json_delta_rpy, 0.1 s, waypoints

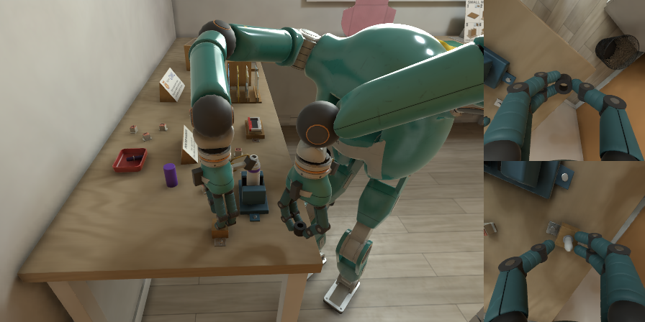R 601 -50 51, 0 0 -100, 29 96 0, 28, tips 0 -23 145, 12 23 147, -12 22 147. L 508 98 58, 0 0 -100, 10 99 0, 14, tips 0 17 145, 12 -13 147, -12 -15 147. Base. Camera 867 296 501, -57 -59 -58, -72 69 0

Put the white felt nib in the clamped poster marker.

{"right": {"position": {"x": -0.1, "y": -0.1, "z": -3.9}, "thumb": {"thumb_x": 0.0, "thumb_y": -0.1, "thumb_z": 0.0}, "index": {"index_x": 0.0, "index_y": -0.4, "index_z": -0.1}, "middle": {"middle_x": 0.0, "middle_y": 0.1, "middle_z": -0.1}}, "left": {"position": {"x": -0.1, "y": 0.0, "z": -0.2}, "grip": 0.00, "thumb": {"thumb_x": 0.0, "thumb_y": -15.4, "thumb_z": -6.3}, "index": {"index_x": 0.0, "index_y": 13.0, "index_z": -5.8}, "middle": {"middle_x": 0.0, "middle_y": 12.7, "middle_z": -5.2}}, "base": {"forward": -0.1, "left": 0.1, "turn_left": 0.0}}
